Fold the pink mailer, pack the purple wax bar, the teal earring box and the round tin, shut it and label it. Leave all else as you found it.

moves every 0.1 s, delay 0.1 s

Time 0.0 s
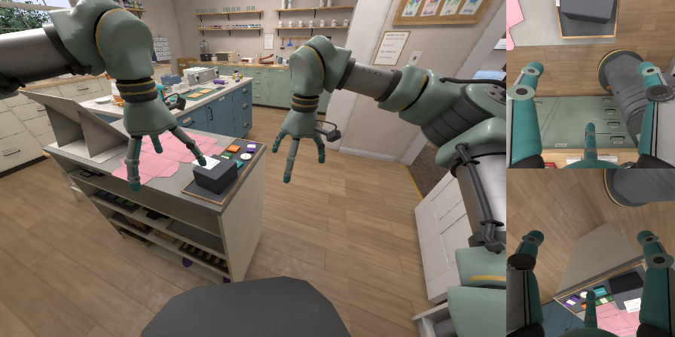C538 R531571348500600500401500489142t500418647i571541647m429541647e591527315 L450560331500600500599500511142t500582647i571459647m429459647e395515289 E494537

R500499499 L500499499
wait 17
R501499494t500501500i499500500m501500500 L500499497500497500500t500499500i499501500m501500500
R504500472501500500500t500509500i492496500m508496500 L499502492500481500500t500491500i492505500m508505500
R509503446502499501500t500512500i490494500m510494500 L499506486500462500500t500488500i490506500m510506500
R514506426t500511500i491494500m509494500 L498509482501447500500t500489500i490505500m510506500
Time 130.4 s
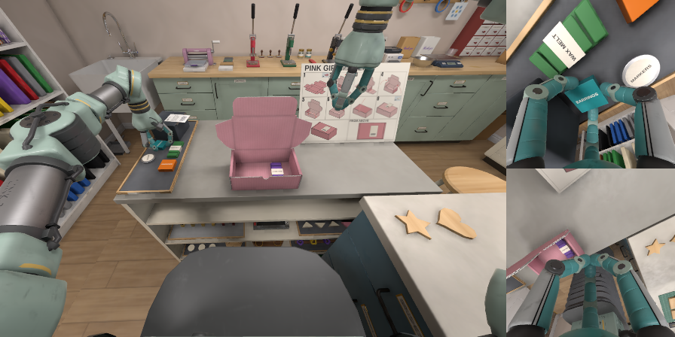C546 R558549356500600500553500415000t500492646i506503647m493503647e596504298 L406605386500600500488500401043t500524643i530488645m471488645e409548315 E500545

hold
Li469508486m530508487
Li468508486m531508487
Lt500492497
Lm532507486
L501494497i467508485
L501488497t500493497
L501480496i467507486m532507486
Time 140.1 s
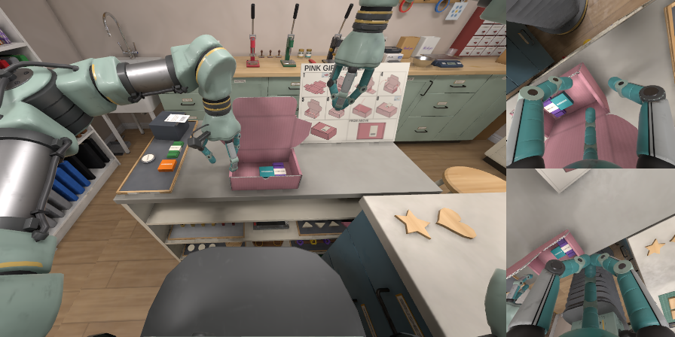C546 R558549356500600500553500415000t500492646i507503646m494503647e596504298 L479582340501600500400501502061t500538646i533480646m467480646e416531316 E500545

L421498502500525501500
L420499508500526501500
L421500514500527500500
L422501521500527500500
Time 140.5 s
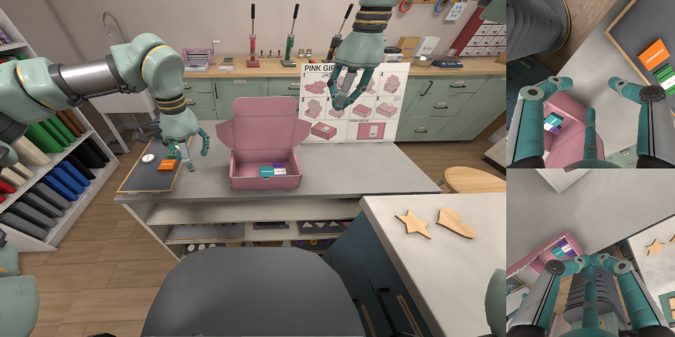C546 R558549356500600500553500415000t500492646i507503646m494503647e596504298 L454582341501600500404501529061t500539646i533480646m467480646e396530305 E500545

L423502526500527500500
L426503531500527501500
L429503535500527501500
L434504538501527501500
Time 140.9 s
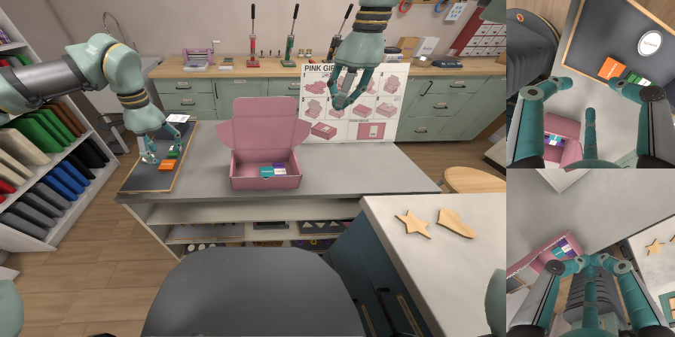C546 R558549357500600500553500415000t500492646i507503646m494503647e596505298 L429583350501600499417501556061t500539646i533480646m467480646e385530295 E500545

L438505539501527501500
L444505539501527501500
L451505536501525501500
L467503525501518501500
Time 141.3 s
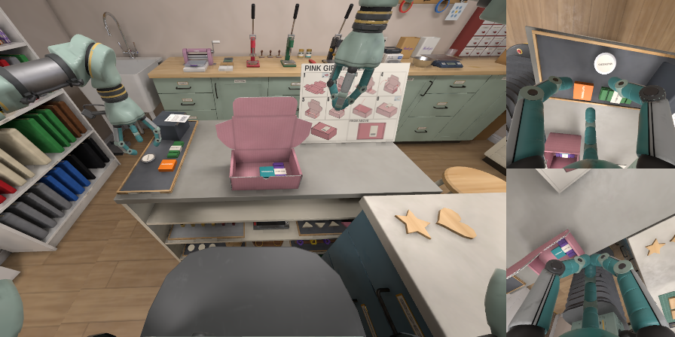C546 R558549357500600500553500415000t500492646i507503646m494503647e596505298 L409585363501600499438501578061t500539646i533480646m467480646e385530296 E500545

L484501513501511501500
hold
hold
hold
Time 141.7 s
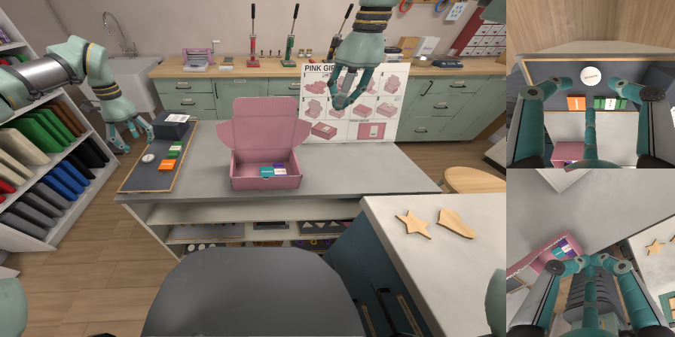C546 R558549356500600500553500415000t500492646i507503646m494503647e596504298 L403586368500600499448501586061t500539646i533480646m467480646e388531298 E500545

hold
L502517499
Rt500504498 L503535499
L503545498
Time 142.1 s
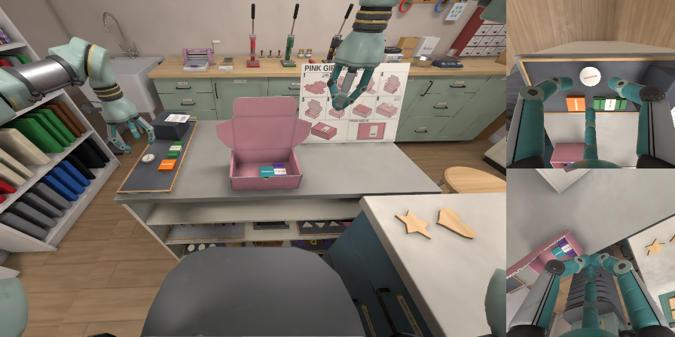C546 R558549356500600500553500415000t500492646i507503646m494503647e596504298 L403589368500600500448500586061t500539646i533480646m467480646e388531299 E500545

L502541498
Rt500504499i494496498 L502531498
L501522498
L501514498
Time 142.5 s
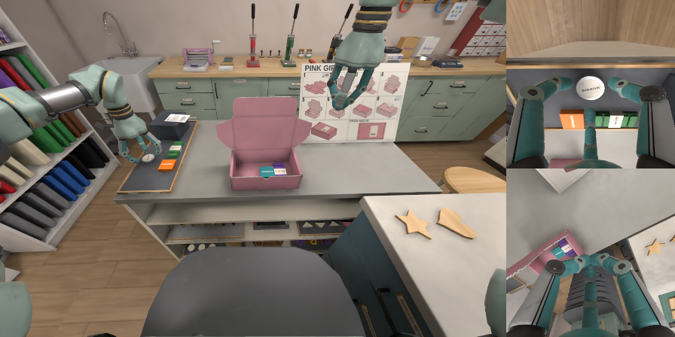C546 R558549356500600500553500415000t500492647i507503647m494503647e596504298 L403602368500600500448500586061t500539646i533480646m467480646e386539299 E500545

Rt500504498 L501509498
hold
Ri495497496
hold
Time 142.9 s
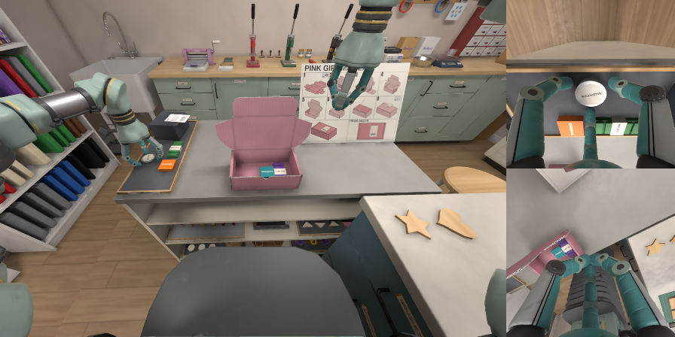C546 R558549356500600500553500415000t500492647i506503648m494503647e596504298 L403605368500600500448500586061t500539646i533480646m467480646e386541299 E500545

Lt500496500i497502500m503502500
Ri495497497 Lt500488500i490506500m510506500
hold
Lt500490500i490506500m510506500
Lt500495498i493504497m507504497
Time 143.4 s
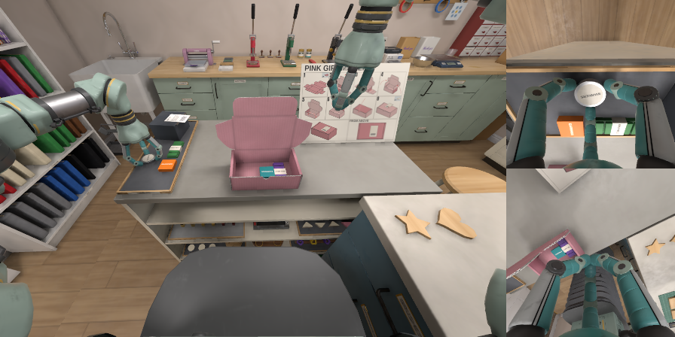C546 R558549356500600500553500415000t500492647i507503647m494503647e596504298 L403605368500600500448500586046t500530647i527484647m473484647e386541299 E500545

Lt500487494i482511492m518511492
Lt500478489i472516484m528516484
Li472516484
Rt500503498
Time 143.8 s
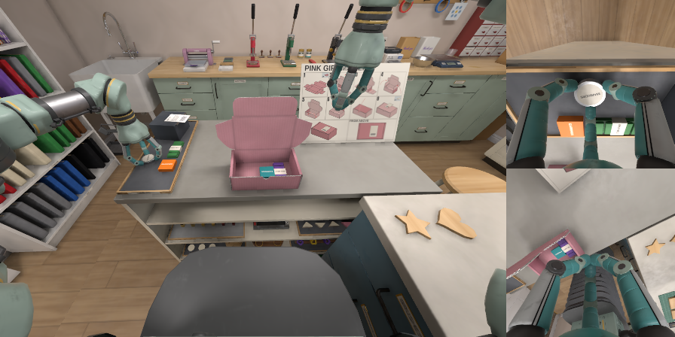C546 R558549356500600500553500415000t500492647i507503647m494503647e596504298 L403605368500600500448500586043t500528646i526485646m474485646e386541299 E500545

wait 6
L501494499
L501488499
L501479499
L501471498
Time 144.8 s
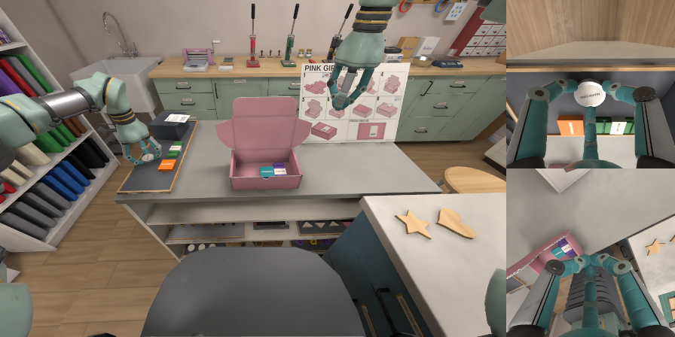C546 R558549356500600500553500415000t500492646i507503647m494503647e596504298 L403604368500600500448500586042t500528646i525485646m474485646e386541299 E500545

L501461498
L500457498
L500465499
hold
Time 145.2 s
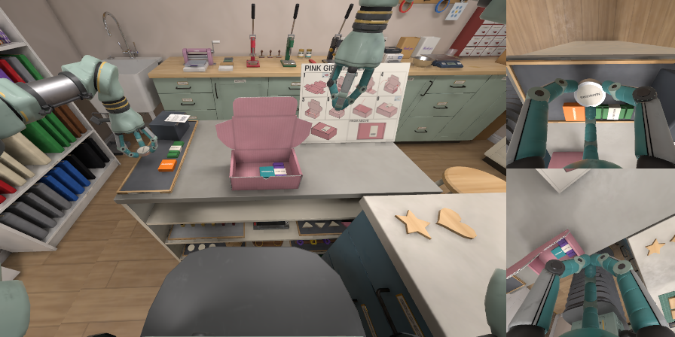C546 R558549356500600500553500415000t500492646i507503647m494503647e596504298 L403594368500600500448500586042t500528646i525485646m474485646e387535298 E500545

L501491499
hold
hold
hold
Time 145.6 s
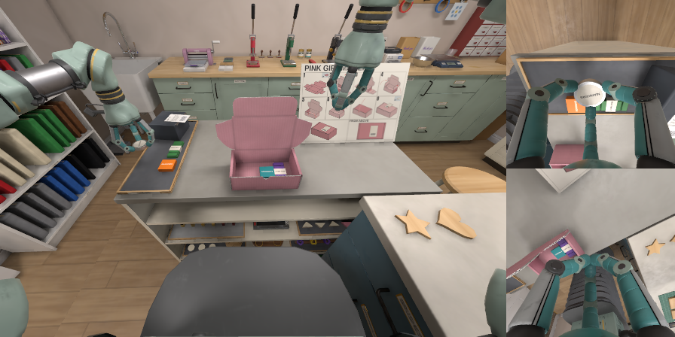C546 R558549356500600500553500415000t500492646i507503647m494503647e596504298 L403589368500600500448500586042t500528646i525485646m474485646e388532298 E500545

hold
hold
L502499498i473517485m528514485
L503499498
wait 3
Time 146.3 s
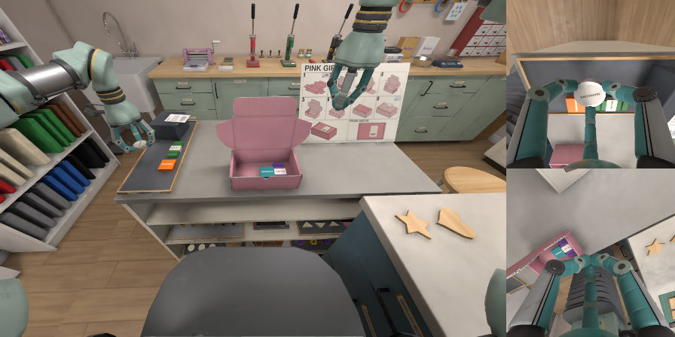C546 R558549356500600500553500415000t500492646i507503647m494503647e596504298 L404589368500600500448500586042t500528646i526485646m475485646e388532298 E500545

L515495485
L530492471
L545489459
Rt500504498 L553487454
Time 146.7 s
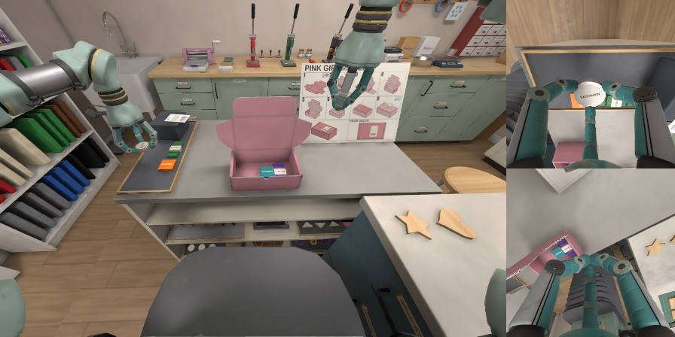C546 R558549356500600500553500415000t500492646i507503647m494503647e596504298 L409588363500600500448500586042t500528646i526485646m475485646e386532296 E500545

L560488454
L565489456
L570490461
L574491466
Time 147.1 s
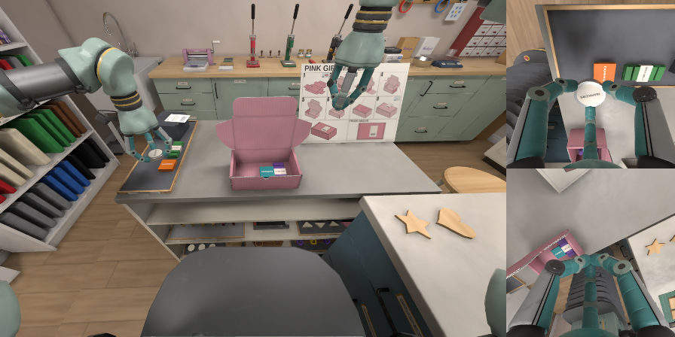C546 R558549357500600500553500415000t500492646i507503647m494503647e596504298 L428585349500600500448499586042t500528646i526485646m475485646e383530294 E500545

L577492472
L578494478
L578495485
L577497491
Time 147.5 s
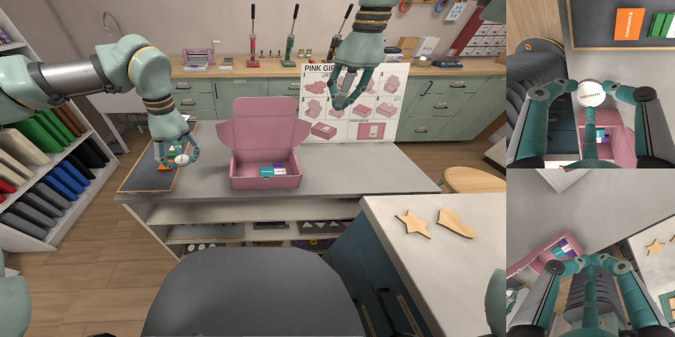C546 R558549357500600500553500415000t500492646i507503647m494503647e596505298 L453582340499600500448500586042t500528646i526485646m475485646e392528301 E500545

L578498500
L577500508
L572502516
L565505520
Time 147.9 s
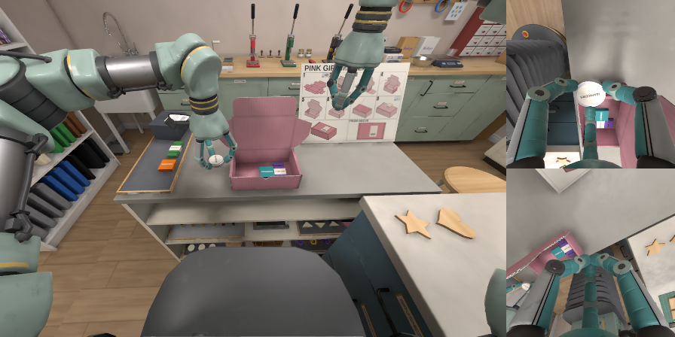C546 R558549357500600500553500415000t500492646i507503647m494503647e596504298 L478582341500600500448500586042t500528646i526485646m475485646e410527312 E500545

L552514520
L540524518
L524535514
L511543509
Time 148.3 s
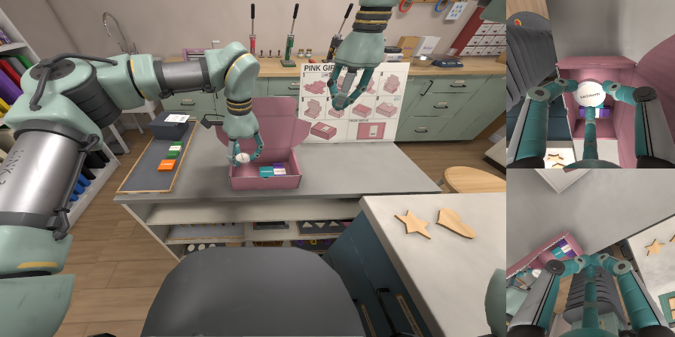C546 R558549356500600500553500415000t500492646i507503647m494503647e595504298 L494587347500600499448500586042t500528646i526485646m475485646e429529319 E500545

L503544504
L499540501t500480491i472515484m527515485
L499530499
L499520499
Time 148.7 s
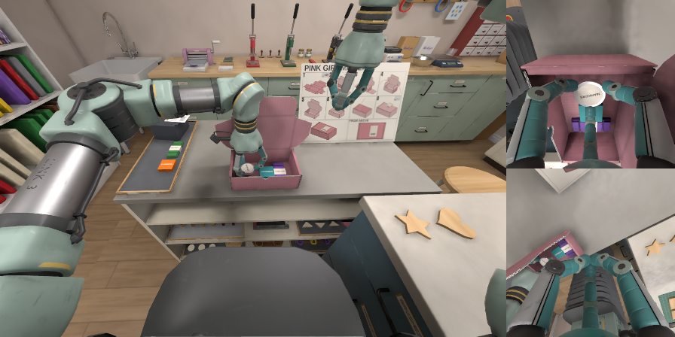C546 R558549356500600500553500415000t500492646i507503647m494503647e596504298 L496601349500600500448500586042t500528646i526485646m475485646e432538321 E500545

L499511499
L499505499t500484494i479512490m521511490
Lt500495498i492504497m508504497
Lt500501500i501500500m499500500
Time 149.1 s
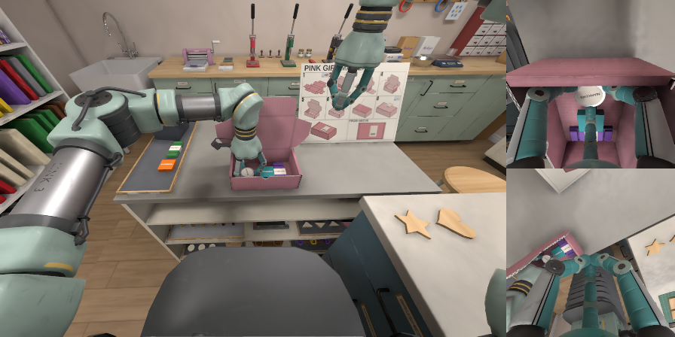C546 R558549356500600500553500415000t500492646i507503647m494503647e596504298 L496606349500600500448500586042t500528646i526485646m474485646e431542322 E500545

Lt500502500i501499500m498499500
Lt500503500i502499500m498499500
hold
hold
Lm498499500
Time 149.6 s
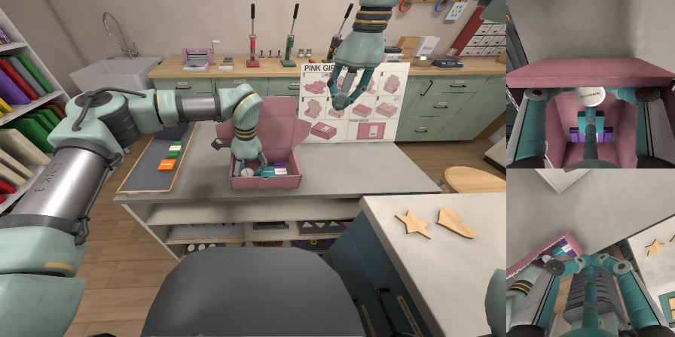C546 R558549356500600500553500415000t500492646i507503647m494503647e596504298 L496606349500600500448500586048t500532646i528483646m472484646e431542322 E500545

Rm504496497
hold
hold
hold
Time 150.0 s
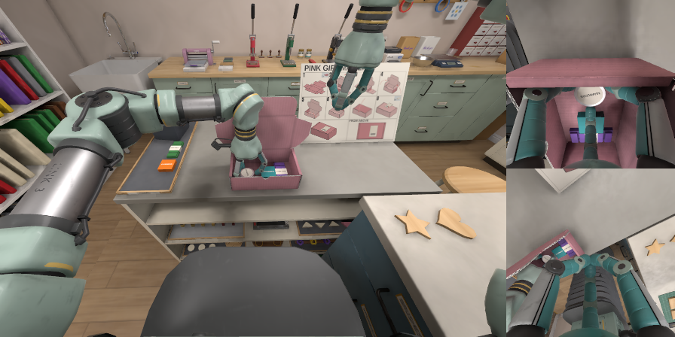C546 R558549356500600500553500415000t500492646i507503647m493503646e596504298 L496606349500600500448500586050t500532646i529483646m471483646e431542322 E500545

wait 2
L498499499
Lm501500500
Lm501500500
Lt500501500m500500501
Li501500500
Lm499500500
Lt500501500
R487495502501497500500 L499495499
R467488508503493499500 L500486499
